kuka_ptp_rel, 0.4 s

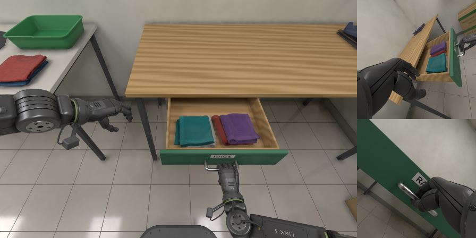R joints 6 49 -77 115 -69 -72 109, 365 -159 696, 67 1 -74, 74 1 67, 0, tips 13 37 103, 18 45 106, 3 40 104, -11 44 102, -23 52 92. L joints 131 72 -146 135 69 -20 22, 418 169 922, 15 -19 -97, -63 74 -24, 35, tips 13 -16 104, 17 -63 105, 3 -63 105, -10 -63 102, -23 -65 91. Torso joints 656. Base. Head 0 52. Camera 128 1 1319, 61 0 -79, 0 -100 0

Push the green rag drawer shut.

R: PTP_REL {A1 0.51, A2 -0.42, A3 0.62, A4 -0.49, A5 0.73, A6 0.75, A7 -0.31}
R: GRIP(0.3)
R: SET_thumb({thumb_x 1.6, thumb_y 6.2, thumb_z -6.1})
R: SET_index({index_x -0.6, index_y -5.0, index_z -4.2})
R: SET_middle({middle_x -0.1, middle_y -1.9, middle_z -1.6})
R: SET_little({little_x -0.1, little_y -1.4, little_z 0.0})
L: PTP_REL {A1 -0.04, A2 0.05, A3 -0.02, A4 0.00, A5 -0.07, A6 0.03, A7 -0.01}
L: GRIP(34.4)
